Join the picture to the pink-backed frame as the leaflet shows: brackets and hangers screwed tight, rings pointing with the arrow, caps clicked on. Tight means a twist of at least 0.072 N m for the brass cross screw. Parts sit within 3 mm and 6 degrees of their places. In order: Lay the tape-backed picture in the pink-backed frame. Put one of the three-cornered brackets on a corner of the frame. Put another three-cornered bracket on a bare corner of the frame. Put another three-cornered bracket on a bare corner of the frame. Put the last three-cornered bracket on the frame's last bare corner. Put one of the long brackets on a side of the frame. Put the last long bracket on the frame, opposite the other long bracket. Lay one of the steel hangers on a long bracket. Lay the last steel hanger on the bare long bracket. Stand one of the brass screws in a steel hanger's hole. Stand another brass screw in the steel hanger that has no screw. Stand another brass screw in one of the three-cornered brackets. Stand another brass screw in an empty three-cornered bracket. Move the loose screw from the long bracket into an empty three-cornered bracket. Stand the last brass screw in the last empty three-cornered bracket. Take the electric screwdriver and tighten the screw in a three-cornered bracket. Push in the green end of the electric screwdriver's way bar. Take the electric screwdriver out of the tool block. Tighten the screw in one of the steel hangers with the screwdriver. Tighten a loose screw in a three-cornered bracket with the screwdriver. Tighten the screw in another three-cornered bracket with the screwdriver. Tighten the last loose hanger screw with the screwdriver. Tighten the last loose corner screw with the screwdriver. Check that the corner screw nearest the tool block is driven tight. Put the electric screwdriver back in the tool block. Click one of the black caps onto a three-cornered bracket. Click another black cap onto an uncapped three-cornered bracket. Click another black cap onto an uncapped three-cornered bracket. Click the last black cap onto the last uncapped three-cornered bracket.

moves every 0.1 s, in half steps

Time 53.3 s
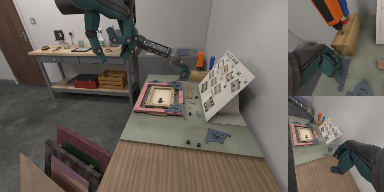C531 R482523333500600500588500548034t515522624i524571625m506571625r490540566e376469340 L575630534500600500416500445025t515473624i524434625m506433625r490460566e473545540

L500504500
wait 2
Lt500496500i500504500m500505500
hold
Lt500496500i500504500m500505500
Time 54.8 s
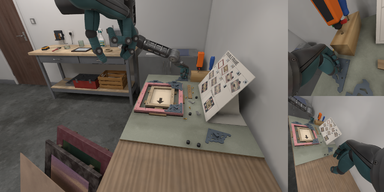C531 R482523334500600500588500548034t515522624i524571625m506571625r490540566e376469340 L575631534500600500416500445008t515465624i524443625m506443625r490460565e474545540

Lr500500497
Lt501484495r500500497
Lm499508497
Lm499508496r500500497
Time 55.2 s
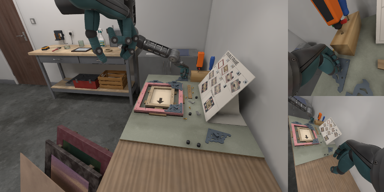C531 R482523334500600500588500548034t515522624i524571625m506571625r490540566e376469340 L575630534500600500416500445007t515465624i524443625m507443625r490460561e474545540

hold
L498498499r500499497
L493484493
L484470482500504500500e482492519
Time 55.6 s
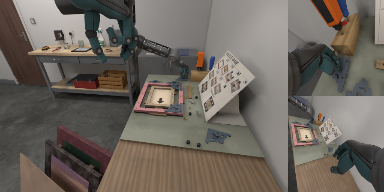C531 R482523333500600500588500548034t515522624i524571625m506571625r490540566e376469340 L574628533500600500416500446007t515465624i524443625m507443625r490459557e473545540

L468460461502514501500r500499499e468486529
L453458444500524500500e455484527
L438464427500530500500e448482523
L431474420500536500500r500499499
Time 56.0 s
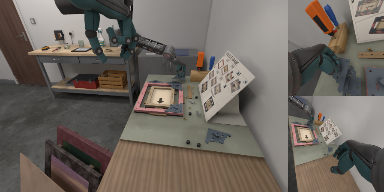C531 R482523333500600500588500548034t515522624i524571625m506571625r490540566e376469340 L564620521500600501408500461007t515465624i524443625m507443625r490458557e464541545

L430480418500540500500
L430484418499540502500
L431488417499540502500
L432490415497540501500e478484521
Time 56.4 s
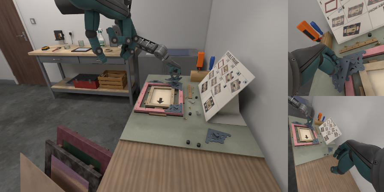C531 R482523333500600500588500548034t515522624i524571625m506571625r490540566e376469340 L549617504499600500401500489007t515465624i524443625m507443625r490457556e456538549

L429492416500540500500e484484520
L428492417500540500500
L429494416499540502500
L429496416499540502500
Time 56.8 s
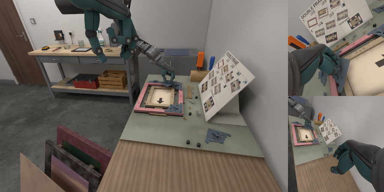C531 R482523334500600500588500548034t515522624i524571625m506571625r490540566e376469340 L535616486499600501402499518007t515465624i524443625m507443625r490457556e453535552

L429498416497540501500
L429498416497540501500
L431498417500540500500e515506503
L431498417500540500500
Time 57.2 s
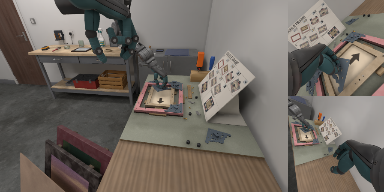C531 R482524334500600500588500548034t515522624i524571625m506571625r490540566e376469340 L520615469500600500411499546007t515465624i524443625m507443625r490457556e454535552

L429502416499540502500
L429502416499540502500
L429504416499540502500
L429506416499540502500
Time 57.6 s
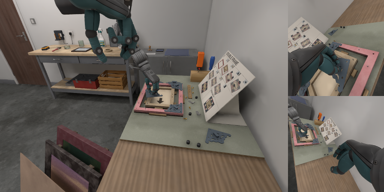C531 R482523334500600500588500548034t515522624i524571625m506571625r490540566e376469340 L505616451499600500428499569007t515465624i524443625m507443625r490457556e457538549

L431510417499538502500
L436512423500534500500
L448518438500524500500e516516465
L460518456499514502500e521514473
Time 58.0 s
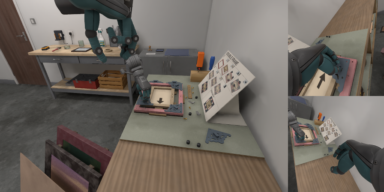C531 R482523333500600500588500548034t515522624i524571625m506571625r490540566e376469340 L493619436499600501444499583007t515465624i524443625m507443625r490457556e461542541

L481514478499506502500e518508488
L495506494
hold
hold
hold
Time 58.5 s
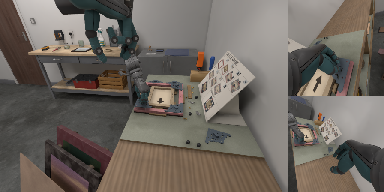C531 R482523334500600500588500548034t515522624i524571625m506571625r490540566e376469340 L491620435499600500445499584007t515465624i524443625m507443625r490457556e463543540

hold
L500502500
L500506500501502498500
L499508497
L499510497
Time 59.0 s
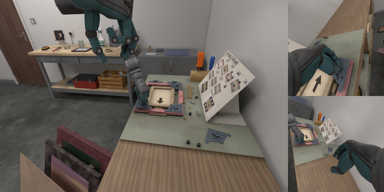C531 R482523334500600500588500548034t515522624i524571625m506571625r490540566e376469340 L491622435499600501446499584007t515465624i524443625m507443625r490457556e463543539

L499510497
L500512500t502484494
L500512500
L500512500
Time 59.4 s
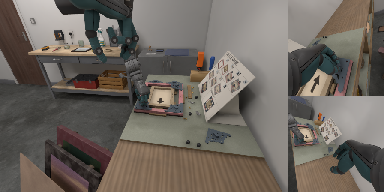C531 R482523334500600500588500548034t515522624i524571625m506571625r490540566e376469340 L491624434499600501446499584007t516465624i524442625m507443625r490457556e463544538

L500510500
L500508500
hold
L500500500
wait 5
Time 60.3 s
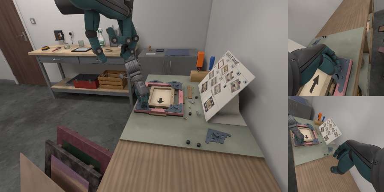C531 R482523334500600500588500548034t515522624i524571625m506571625r490540566e376469340 L491625434499600501446499584008t516466624i524442625m507443625r490457556e463544538

Lt501490497i499504499m499506498
Lt500498500i500501500m500501500
Lt500502500i500499500m500499500
Lt500503500i500497500m500496500
Lt500506500i500493500m500492500r500500501
Lt500508500i500492500m500491500r500501505
Lt500508500m500494500r500503506
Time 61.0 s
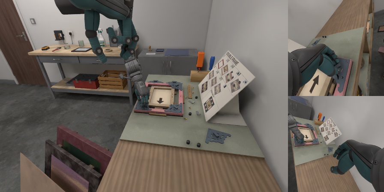C531 R482523333500600500588500548034t515522624i524571625m506571625r490540566e376469340 L491625434499600501446499584020t516471624i524436625m507435625r490457557e463544538

Lt499506500i500498500r500502507
Lr500501505
Lt499501500
Lt500499500r500500502
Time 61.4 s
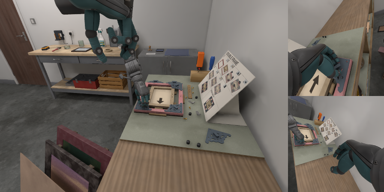C531 R482523334500600500588500548034t515522624i524571625m506571625r490540566e376469340 L491625434499600501446499584028t515476624i524434625m507433625r490460565e463544538

Lt500496500i499501500m499502500
L499496502t501490498i499504499m499504498r500500499
L501482503t501485496i499507498m499507497r500500497
L505464506500502500500t500501501i500498501m500498501r500500501
L519442515r500500502
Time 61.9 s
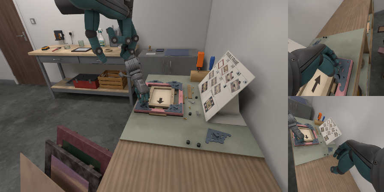C531 R482523333500600500588500548034t515522624i524571625m506571625r490540566e376469340 L491621435499600501446499584012t516465622i523438624m506438623r490460564e463543540

L531426526500504500500t499508502
L542416541500506500500i500499500
L553416550500510500500
L558418557501510498500
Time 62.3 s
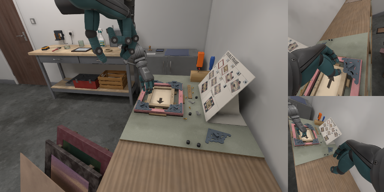C531 R482523333500600500588500548034t515522624i524571625m506571625r490540566e376469340 L499605443499600500450499587025t515473624i523434626m506433626r490460566e471540551

L562420559501510498500
L560422558500510500500
L563424560500510500500
L565426561500510500500
